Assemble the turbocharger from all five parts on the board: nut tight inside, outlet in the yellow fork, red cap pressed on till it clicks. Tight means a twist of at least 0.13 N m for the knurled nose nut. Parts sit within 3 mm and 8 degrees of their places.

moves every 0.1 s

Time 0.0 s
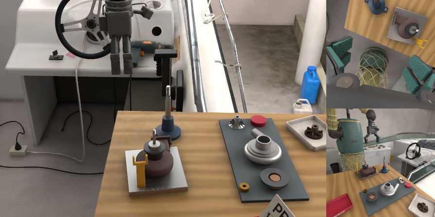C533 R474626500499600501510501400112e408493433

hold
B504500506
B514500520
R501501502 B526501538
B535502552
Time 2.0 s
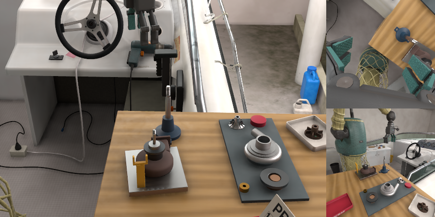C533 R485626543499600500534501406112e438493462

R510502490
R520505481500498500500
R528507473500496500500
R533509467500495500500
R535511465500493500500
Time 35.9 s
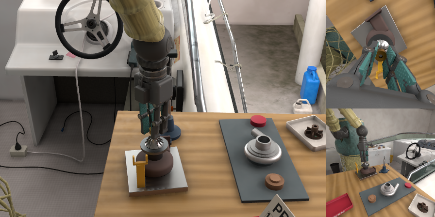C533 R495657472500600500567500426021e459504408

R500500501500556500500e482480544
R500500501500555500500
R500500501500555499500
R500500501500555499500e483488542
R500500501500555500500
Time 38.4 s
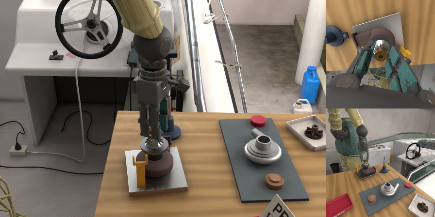C533 R495657472500600500469500405033e450495432

R499500501500448500500
R500500500500449500500
R500500500500448500500
R500500501500448500500e517520457
R500500501499448500500
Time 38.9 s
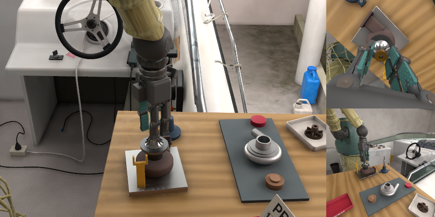C533 R495657473500600501562500421033e458503409

R500500499499448500500e517524460
R499500500500448500500
R499500501500449500500
R500500501500450500500e513525469
R500500501500459500500
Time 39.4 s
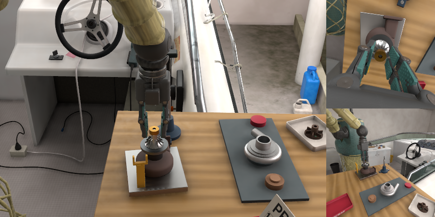C533 R495657473500600500600499507033e466516390

R500500500500471500500
R499499500500484500500e503508492
R499499501
hold
hold
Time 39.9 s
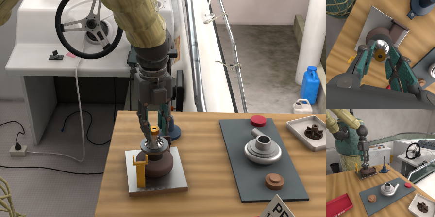C533 R495657473500600501594499534034e468520385

hold
hold
R499500501500500500486
hold
R500500500
hold
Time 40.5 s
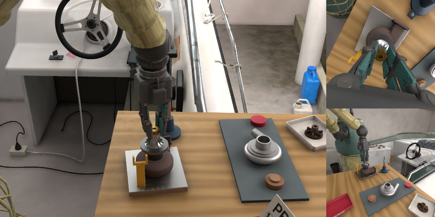C533 R495657472500600501594500534022e468520386

R500500501500506500500
R500500501500517500500
R500500501500530500500e494487515
R500500501500543500500
R500500501500551500500e488477530
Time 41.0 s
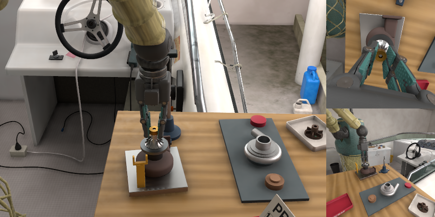C533 R495657472500600501598500482021e465514392

R500500501500553500500
R500500501500553500500
R500500501500553500500e485477539
R500500501500553500500
R500500501500553500500
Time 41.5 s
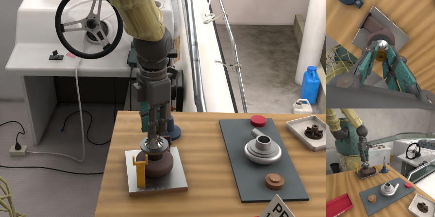C533 R495657472500600501538501408021e457502412

R500500501500553500500e483483542
R500500501500553499500
R500500501500553499500e484488541
R500500501500553500500
R500500501500553500500
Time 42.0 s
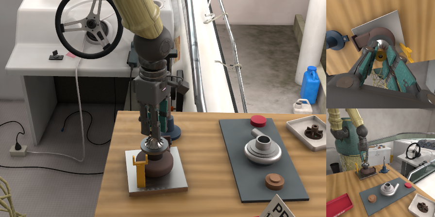C533 R495657472500600501451500413021e449495434

R500500501500553500500
R500500501500547500500e488497532
R500500501500537500500
R500500501500523500500
R500500501500510500500
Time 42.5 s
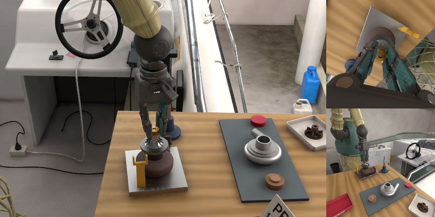C533 R495657472500600501404500472021e443493449

hold
hold
R500500501500499500512
hold
hold
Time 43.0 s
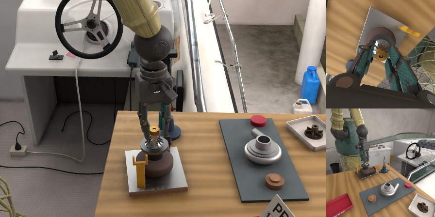C533 R495657473500600501404500473033e443493450

hold
R499500500500497500500
R499500500500483500500
R500500500500468500500e508501477
R500500499500455500500
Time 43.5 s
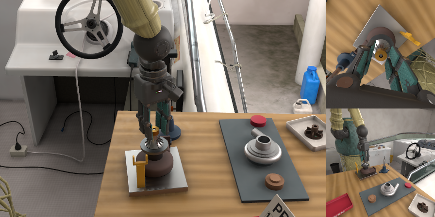C533 R495657473500600501418500443033e445493445

R500500499500448500500e514504464
R500499500499445500500e515506461
R500500501499445500500
R500500501500445500500
R500500500500445500500e517514456
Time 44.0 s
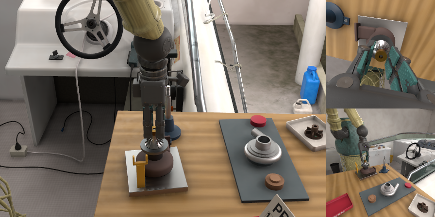C533 R495657473500600500508500400034e453497424

R499500500500445500500
R499500500500446500500e518520455
R500500500500446500500
R500500500500445500500
R500500501500445500500e516526461
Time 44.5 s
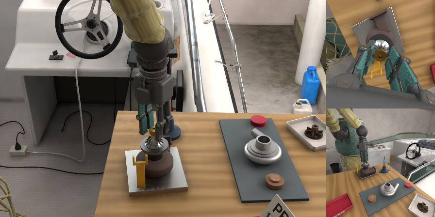C533 R495657472500600501590500456034e462508401

R499500501499444500500
R500500500499445500500e514527467
R500500501500446500500
R500500500500452500500e510524475
R499500500500461500500
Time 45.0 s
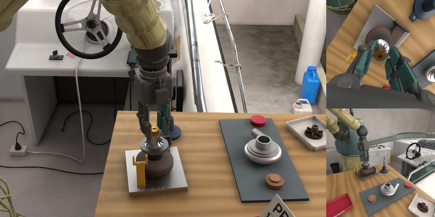C533 R495657472500600500587500549034e469522384

R499500501500477500500
R500499501500492500500
hold
R499500500
hold
hold
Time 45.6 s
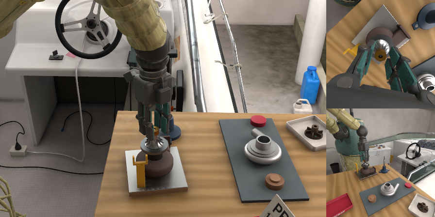C533 R495657472500600501580500560034e470524381

R500500501500500500486
hold
hold
hold
R500500501500509500500
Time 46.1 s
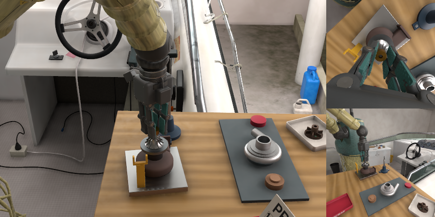C533 R495657472500600500581500559022e470524381

R500500501500524500497e497491509
R500500501500538500500
R500500501500549500500e490478522
R500500501500554499500
R500500501500555499500e487474531
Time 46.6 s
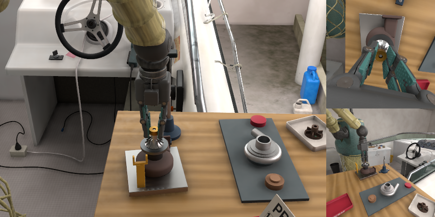C533 R495657472500600500600500491022e466515392

R500500501500555500500
R500500501500555500500
R500500501500554500500
R500500501500555500500e483477542
R500500501500555499500
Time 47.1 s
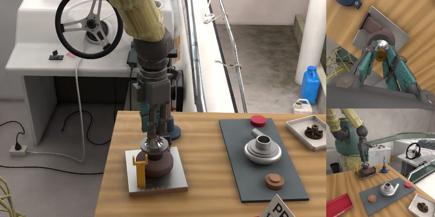C533 R495657472500600501544501410022e458502412

R500500501500555499500e483482543
R500500501500555500500
R500500501500555500500
R500500501500555500500
R500500501500555500500
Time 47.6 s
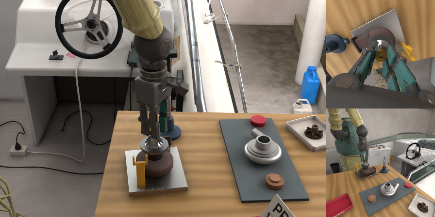C533 R495657472500600501436500423022e449495434

R500500501500551500500e486495536
R500500501500544499500
R500500501500531499500
R500500501500514500500
R500500501500503500500
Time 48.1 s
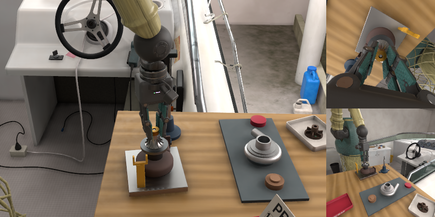C533 R495657472500600501405500470022e444493448

hold
hold
R500500501500499500511
hold
hold
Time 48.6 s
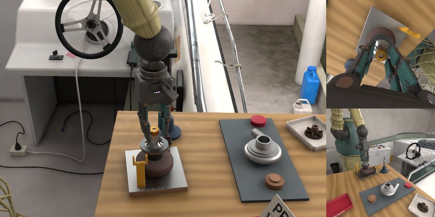C533 R495657473500600500405500470033e444493448

hold
R499500500500494500500
R499500500500483500500e505500487
R500499500500470500500
R500499500500457500500e511503469
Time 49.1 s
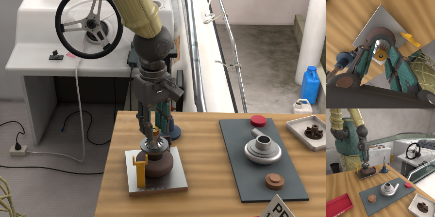C533 R495657473500600500415500447033e446493443

R500500500500449500500
R500500500500447500500e515508462
R500500500499447500500e516509461
R499500500499448500500
R500500500500447500500
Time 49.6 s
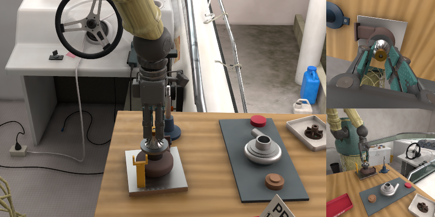C533 R495657472500600500507500400033e454498423

R500500500500447500500e517517457
R500500500500448500500
R500500501500448500500e516522458
R499500501500448500500
R499500500499447500500e515525462
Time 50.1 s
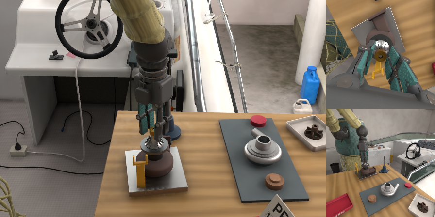C533 R495657473500600501588500452033e462509400

R500500500499447500500
R500500501500448500500e514526468
R500500501500447500500
R499500500500447500500e511525474
R499500500499447500500
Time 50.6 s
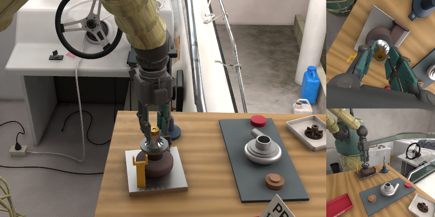C533 R495657472500600500588500547033e469522384

R499500500499447500500e509524479
R500500501500453500500
R500500501500463500500
R500500501500477500500
R499500501500490500500
